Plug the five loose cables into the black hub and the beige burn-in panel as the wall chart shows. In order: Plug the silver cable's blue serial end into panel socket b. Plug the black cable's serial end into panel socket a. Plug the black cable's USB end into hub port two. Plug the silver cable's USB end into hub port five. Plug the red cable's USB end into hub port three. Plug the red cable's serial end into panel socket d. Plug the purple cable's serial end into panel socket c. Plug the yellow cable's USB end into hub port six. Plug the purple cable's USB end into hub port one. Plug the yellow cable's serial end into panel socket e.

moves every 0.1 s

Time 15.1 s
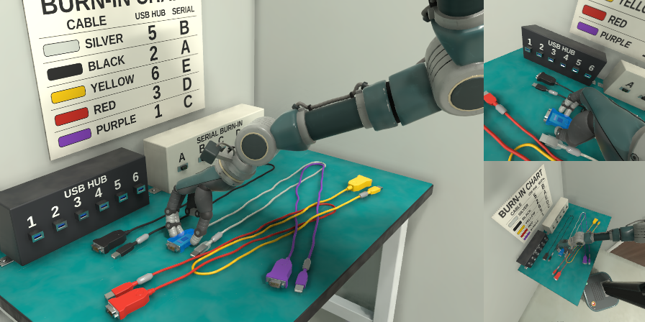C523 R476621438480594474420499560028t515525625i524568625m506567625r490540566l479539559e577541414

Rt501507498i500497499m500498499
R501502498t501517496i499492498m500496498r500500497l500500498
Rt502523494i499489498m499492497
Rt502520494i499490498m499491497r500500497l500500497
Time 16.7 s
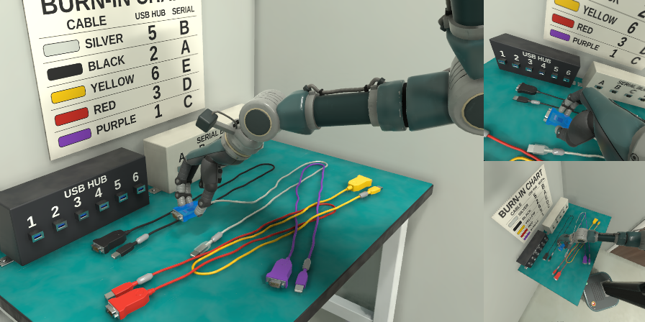C523 R479609446474594480439500579025t515527624i524568625m506566625r490543556l478541551e580544403

R513480529500528499500t502517495i499491498m499492497e496507482
R513486531500528499500t502519494i499490497m500491496e493505491
R513493532501528500500e490506496
R513498532501528500500e488506500
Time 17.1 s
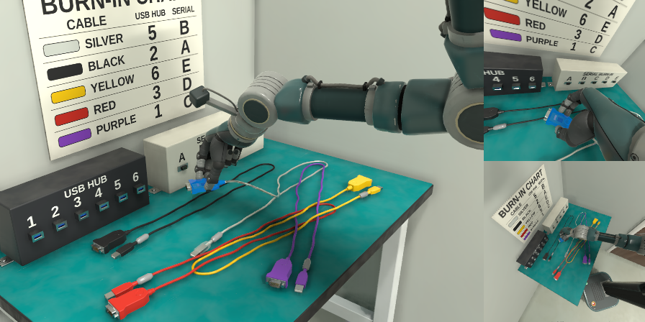C523 R485604460468595492476500597024t515527624i524567625m507566625r490543555l478541551e578547397

R513500533500528499500m499492497e486505505
R513500533500528499500e484503510
R513500533501528499500e483502514
R513500533501528500500e478504511
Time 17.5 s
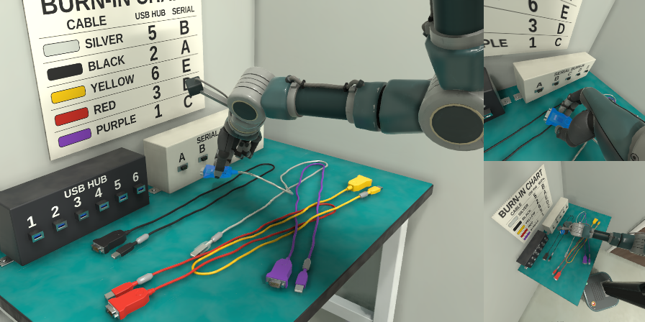C523 R491604474469595505517500599024t515527624i524567625m506566625r490543555l478541551e572548400

R513500533501528500500e471507506
R511503531500527499500e465508504
R508505530500526499500e460506507
R501511527500524499500e458503511
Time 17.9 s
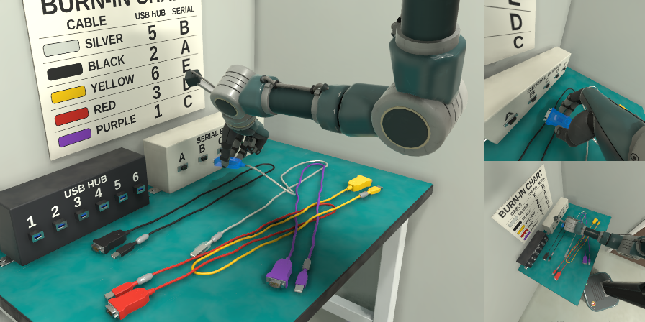C523 R495606489473595517553500585024t515527624i524567625m506566625r490543555l478541551e559551402

R494516524501520500500
R491513517501512500500
R492505509500505499500
R496500503500502499500t502517495
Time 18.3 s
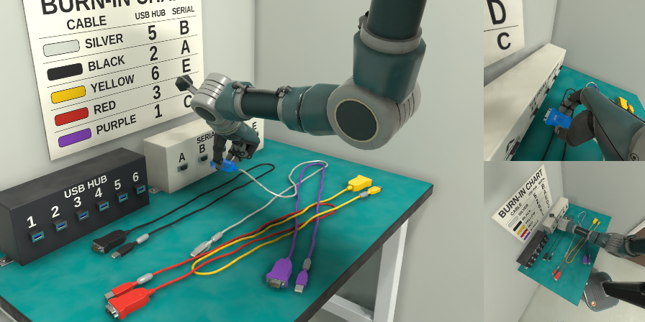C523 R491611495477595521565499576024t515527624i524567625m506566625r490543555l478541551e545551407

Rt502513497i499493498m500495498
hold
Rt501513497
hold
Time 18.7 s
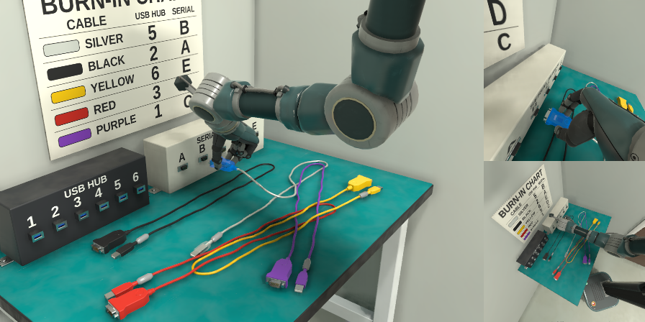C523 R491611495477595521566499575025t515527624i524567625m506566625r490543555l478541551e544551407

hold
hold
R499499500501498501500
R497499500501496501500
R497499500500495501500
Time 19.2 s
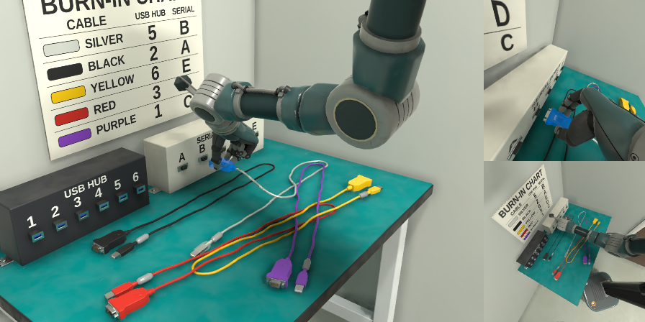C523 R491611496476595521564499577025t515527624i524567625m506566625r490543555l478541551e545551407

R497499501500495502500
R497499501
R498499501
hold
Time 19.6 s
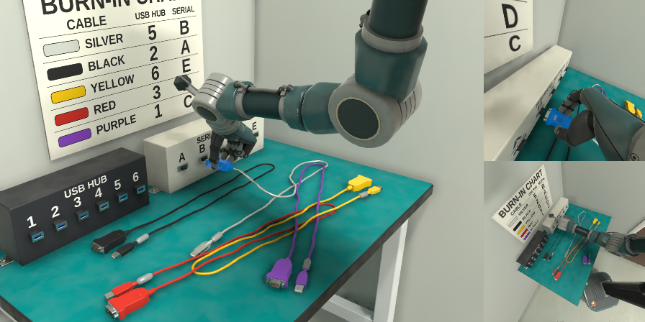C523 R489611496474594520560500580025t515527624i524567625m506566625r490543555l478541551e545551408

R499499500
hold
hold
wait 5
R501498500
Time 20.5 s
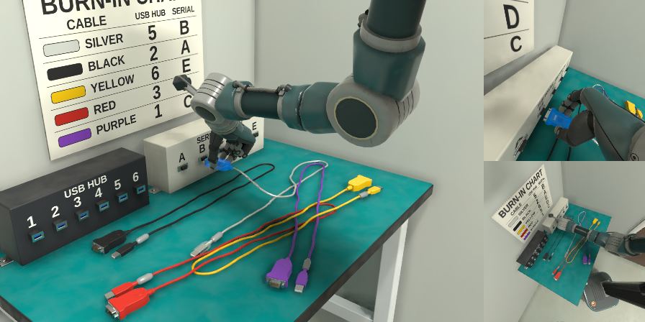C523 R489611497474594520560500580025t515527624i524567625m506566625r490543555l478541551e545551408

hold
hold
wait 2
R500499500501501499500
R499499501
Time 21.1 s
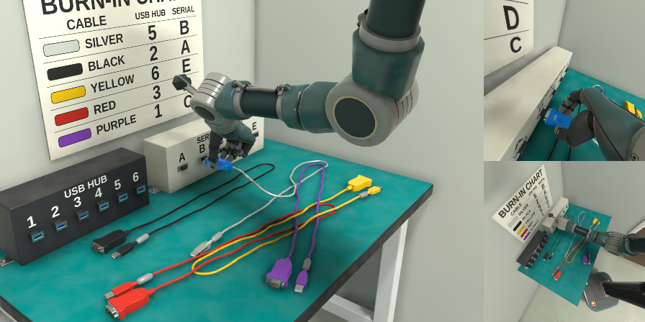C523 R489610497474594521561499579025t515527624i524567625m506566625r490543555l478541551e545550408

R498499501
R498500501
R497500501
R496499502
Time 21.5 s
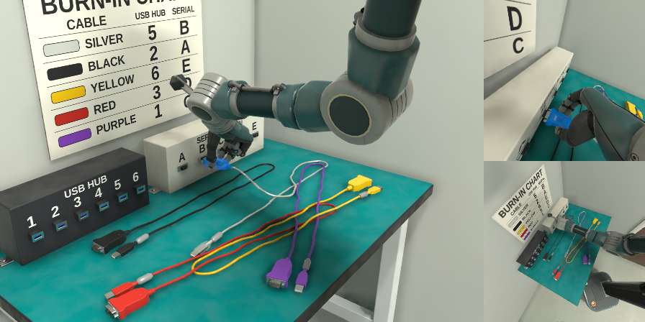C523 R488611498475594521561499579025t514527624i524567625m506566625r490543555l478541551e543550409

R495499503500501501500t503515496
R493499504500502501500t504517495i499492498m500493498
R491499504500503500500t505519495i499491498m500492498
R489498505500503500500t507519495m500491497
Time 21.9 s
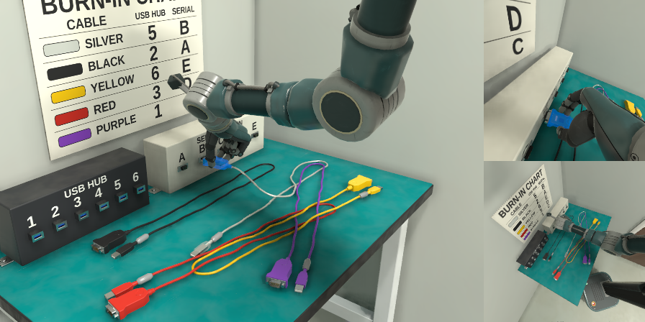C523 R487611499476595521564499577024t511528624i523567625m506567625r490543555l478541551e540550410

R488498505501502501500
R489498505501501501500t509519495i499491498m499490496
Rt506519495
hold
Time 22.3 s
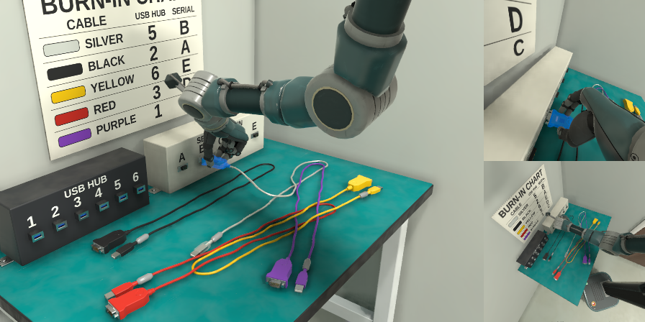C523 R486611500477595521566499576024t509528623i523566625m505567625r490543555l478541551e537549411

hold
R495499500t506514497i500493499m500493498
R498499498t502505499i500498499m500497499
R499499497t500499500i500500499m501500500
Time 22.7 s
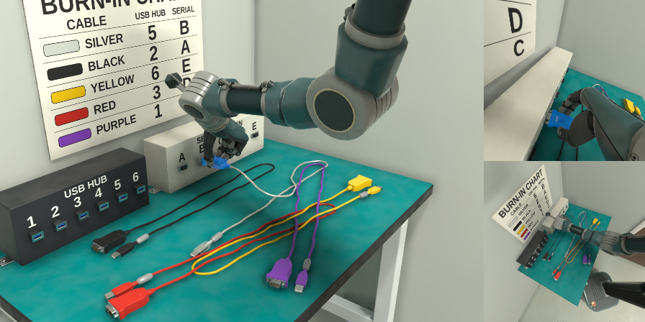C523 R486610499476595522565499576025t509527623i523568625m505568625r490543555l478541551e538549411

R499499497t500498500i500501500m500501500
R499498497t500498500i500501500m500501500
R500497497t500497500i500501500m500502500
R501496496t501494500i500504500m500504500r500499501l500499501
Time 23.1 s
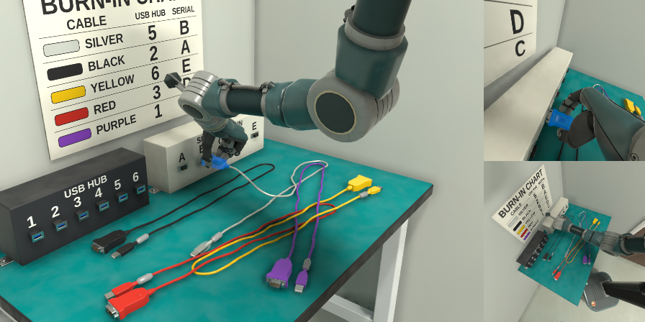C523 R485610499476594522565499576030t509525623i523570625m505570625r490543555l478541551e539550410

R503492496t503495500i500505500m500505499r500499502l501498503
R505485494500499500500t505496501i500505500r500498506l500498505
R506481489500497501500i500501500m501501500r500499504
R499484480500489501500r500499506l500500502
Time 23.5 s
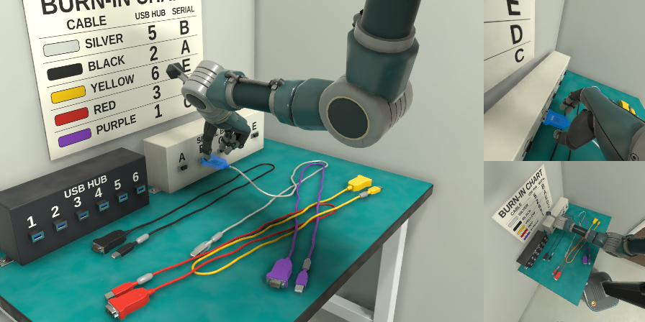C523 R487604496474594521562500578041t514519624i523575625m506575625r490541561l478539556e543551408

R490490472501481502500t502500500r500499505l501500502e528503491
R482496467501475502500
R478499465500471503500r500500502l500500502
R476500463500470503500l500500502
